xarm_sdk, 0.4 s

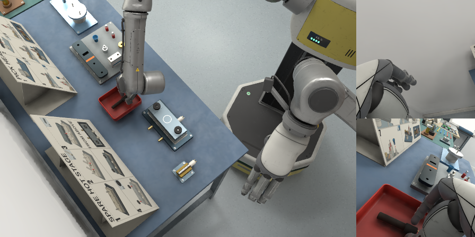R 489 -578 24, 17 -6 -98, -37 -93 0, 8, tips 16 33 134, 17 66 135, 7 48 68, -11 46 60. L 673 -55 492, 0 0 -100, -100 0 0, 104, tips 9 10 133, 25 -112 135, 7 -113 135, -11 -113 131. Camera 968 -124 1280, -36 -17 -92, -48 88 3
right.set_servo_cartesian([489.4, -577.5, 24.4, -179.9, -10.4, -21.6])
right.set_gripper_position(63)
right.move_thumb(15.8, 33.4, 133.8)
right.move_index(17.0, 66.4, 135.0)
right.move_middle(7.1, 48.3, 68.0)
right.move_ring(-11.2, 46.4, 60.3)
left.set_servo_cartesian([673.0, -54.5, 492.2, 179.9, 0.1, -90.0])
left.set_gripper_position(850)
left.move_thumb(8.8, 9.9, 133.1)
left.move_index(24.9, -112.5, 134.8)
left.move_middle(6.5, -112.5, 135.3)
left.move_ring(-11.4, -113.3, 131.3)

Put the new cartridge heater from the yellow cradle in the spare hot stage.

right.set_servo_cartesian([490.6, -568.2, 85.6, -179.9, -10.3, -21.6])
right.set_gripper_position(137)
right.move_thumb(14.8, 27.5, 133.8)
right.move_index(16.1, 74.5, 135.0)
right.move_middle(7.1, 45.7, 76.1)
right.move_ring(-11.1, 43.2, 70.8)
left.set_servo_cartesian([672.6, -54.1, 492.4, 179.9, 0.1, -89.9])
